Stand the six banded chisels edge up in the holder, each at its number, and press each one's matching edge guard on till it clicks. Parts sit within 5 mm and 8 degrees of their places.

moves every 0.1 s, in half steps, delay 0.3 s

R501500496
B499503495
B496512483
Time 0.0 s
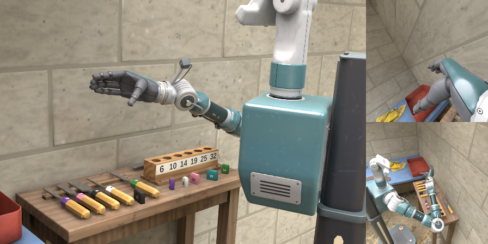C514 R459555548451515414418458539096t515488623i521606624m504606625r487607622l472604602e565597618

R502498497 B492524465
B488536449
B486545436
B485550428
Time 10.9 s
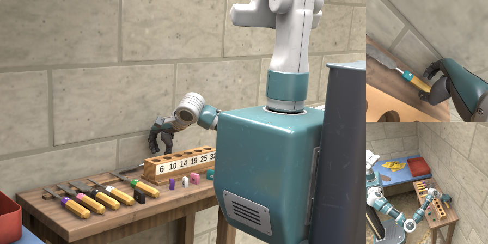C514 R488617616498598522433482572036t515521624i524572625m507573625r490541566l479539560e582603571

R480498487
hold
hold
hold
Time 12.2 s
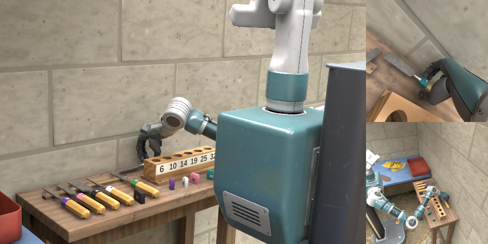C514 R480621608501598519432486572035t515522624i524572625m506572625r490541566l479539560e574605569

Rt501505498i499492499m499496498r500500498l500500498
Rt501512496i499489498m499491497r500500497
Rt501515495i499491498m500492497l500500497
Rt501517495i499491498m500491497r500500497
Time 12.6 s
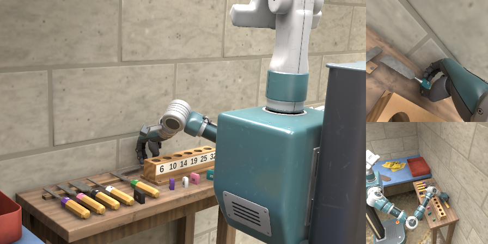C514 R480623609501598519432486572024t515530624i524570625m507568625r490541566l479539560e574605569

Rr500500497l501500498
R501486498l501501498
R500464500r500500497l500500498
R506446499499504507500l500500498
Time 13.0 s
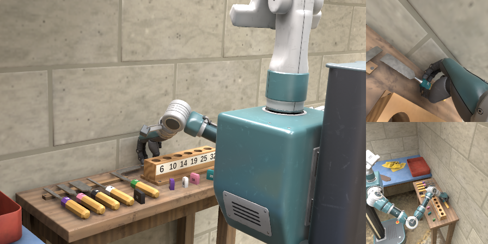C514 R480623609501598519432486572019t515530623i524564625m506565625r490540563l479539557e574605569

R514440498501512518500r499500497l500500498
R528440499501524531500
R537436501503532542500r500501498l500501498
R544436499503538548500
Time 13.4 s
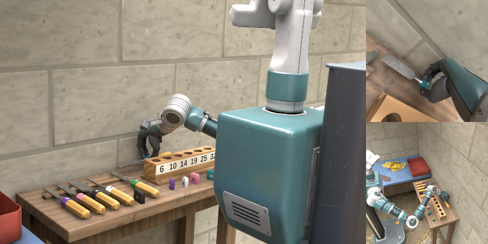C514 R480617609499598519433485572019t515530624i524564625m506565625r491540560l479540554e574603570

R547438498502538550500
R545444497501538551500r499501499l500501499
R544450499502538552500e539526479
R544456496502540552500
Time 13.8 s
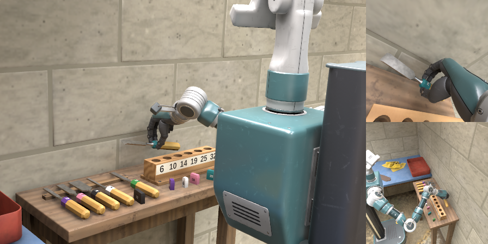C514 R486605610478595523455469584019t515530624i524564625m506564625r490541557l479541552e581606569

R545460494502540552500r500502499
R545466494501538551500
R544472496501538551500
R544478496501540551500
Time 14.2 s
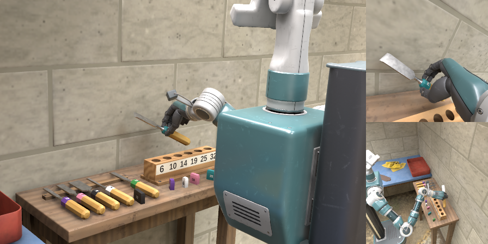C514 R494594610453582534492458590019t515530624i524564625m506564625r490542556l478542551e589611565

R543484493501540551500
R543490493501540551500e490546457
R542496495502538552500e486544456
R542500495502538552500e481546452
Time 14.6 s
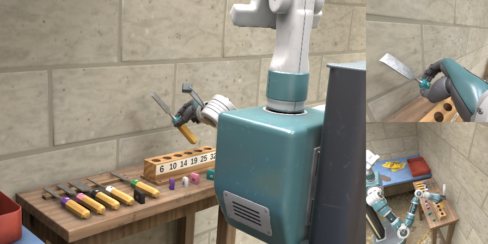C514 R503588610438561549531462587019t515530624i524563625m506564625r490543556l478542551e590620558

R542504495501538551500e471546450
R538504494500536548500e470536454
R532506495501532541500
R521504496501522528500
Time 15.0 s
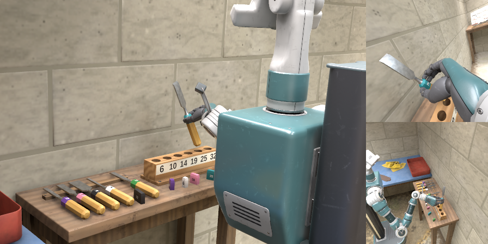C514 R511586610435537567564479574019t515530624i524563625m506564625r490543556l478542551e587630549

R510502497
hold
hold
R500498497500500500500
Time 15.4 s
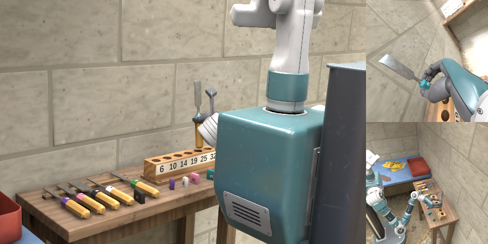C514 R518586610443520580581499558019t515530624i524563625m506564625r490543556l478542551e581636541

hold
R501506496498498506500
R502516497495494509500
R504532495495494509500
R502542497499498504500e528512476
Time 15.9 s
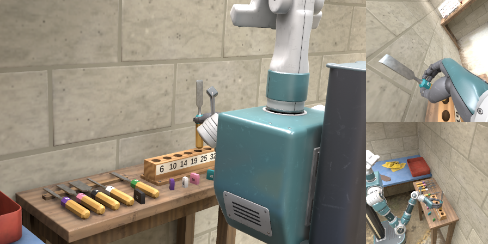C514 R519586610444519580582501557019t515530624i524563625m506564625r490543556l478542551e581636540

R498554496e531512473
R498554496t502513496i499494498m500494498e528510474
R501542496t501504499i500498499m500498499
R501528496t500499500i500501500m500501500
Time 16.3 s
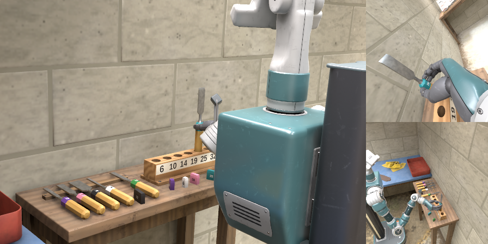C514 R519593610441517578580506559019t515530624i524563625m506565625r490543556l478542551e584638536

R500512497t500499500i500501500m500501500
Rt500499500i500502500m500502500
Rt500498500i500503500m500502500
Rt500495500i500505500m500504500r500499501l500499501
